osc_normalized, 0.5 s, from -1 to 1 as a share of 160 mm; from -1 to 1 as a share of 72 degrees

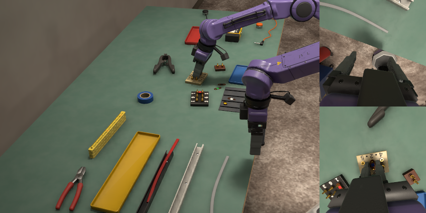R 736 -198 29, 27 -8 -96, -29 -96 0, 19. L 540 340 111, 0 0 -100, 0 -100 0, 94. Camera 644 1345 880, 14 -83 -55, -99 -13 -5

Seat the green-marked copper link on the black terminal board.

[-0.022, 0.004, 0.100, 0.000, 0.000, 0.000, 0.65, 0.000, 0.000, 0.000, 0.000, 0.000, 0.000, -1.00]
